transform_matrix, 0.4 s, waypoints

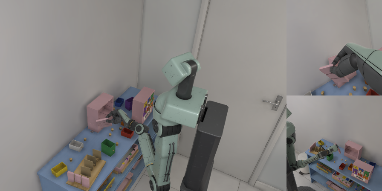R 532 -252 241, 85 21 -49, 45 -77 45, 0, tips 20 45 148, 22 69 150, 8 54 76, -14 52 67. Base. Camera -113 918 1375, 27 -77 -57, -92 -38 8
matrix: 0.284 0.446 0.849 0.532 0.600 -0.773 0.206 -0.252 0.748 0.450 -0.487 0.241; gripper: 0.000; thumb: 0.020 0.045 0.148; index: 0.022 0.069 0.150; middle: 0.008 0.054 0.076; ring: -0.014 0.052 0.067
base: 0.000 0.000 0.000

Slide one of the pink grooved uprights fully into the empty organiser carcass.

matrix: 0.378 0.136 0.916 0.538 0.240 -0.970 0.045 -0.325 0.894 0.203 -0.399 0.222; thumb: 0.023 0.067 0.140; index: 0.026 0.047 0.141; middle: 0.008 0.053 0.076; ring: -0.013 0.052 0.067
